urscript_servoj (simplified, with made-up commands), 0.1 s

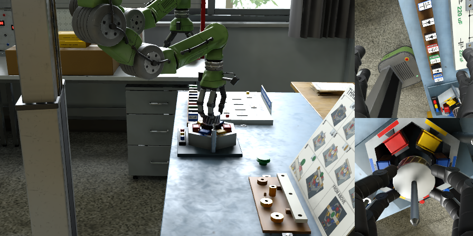R joints -34 -8 47 64 134 130 -62, 420 36 115, -2 0 -100, -65 -76 2, 42, tips 19 -28 145, 18 30 146, -18 29 146, -18 -28 146. L joints 38 -21 79 57 115 154 -132, 390 442 241, 0 0 -100, 88 -48 0, 126, tips 18 74 147, 18 -74 147, -18 -74 147, -18 74 147. Torso joints 806. Base. Camera 66 -1301 574, 16 93 -33, 98 -17 0
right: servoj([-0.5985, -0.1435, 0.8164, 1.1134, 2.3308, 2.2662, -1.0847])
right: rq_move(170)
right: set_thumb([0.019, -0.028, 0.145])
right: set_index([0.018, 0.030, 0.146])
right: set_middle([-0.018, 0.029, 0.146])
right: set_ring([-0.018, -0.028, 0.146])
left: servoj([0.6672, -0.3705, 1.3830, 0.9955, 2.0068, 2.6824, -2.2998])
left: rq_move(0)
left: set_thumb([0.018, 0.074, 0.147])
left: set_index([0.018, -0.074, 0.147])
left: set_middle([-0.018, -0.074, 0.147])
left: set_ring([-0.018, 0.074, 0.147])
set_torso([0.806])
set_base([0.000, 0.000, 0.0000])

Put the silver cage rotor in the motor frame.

right: servoj([-0.5986, -0.1449, 0.7988, 1.1237, 2.3492, 2.2370, -1.0668])
right: rq_move(200)
right: set_thumb([0.018, 0.007, 0.129])
right: set_index([0.019, -0.020, 0.118])
right: set_middle([-0.017, -0.021, 0.118])
right: set_ring([-0.018, 0.020, 0.119])
left: servoj([0.6691, -0.3732, 1.3837, 0.9976, 2.0080, 2.6821, -2.3011])
set_base([0.000, 0.000, -0.0002])
